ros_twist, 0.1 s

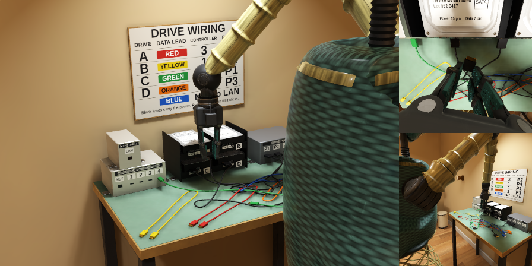R 690 -48 115, -6 3 -100, -37 -93 0, 23. Base. Camera -494 692 619, 82 -49 -30, -52 -85 -3

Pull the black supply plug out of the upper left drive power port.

twist: {linear: {x: -0.043, y: -0.153, z: -0.025}, angular: {x: -0.05, y: -0.03, z: -1.29}}
gripper: {position: 0.013}
cmd_vel: {linear: {x: 0.000, y: 0.000}, angular: {z: 0.00}}
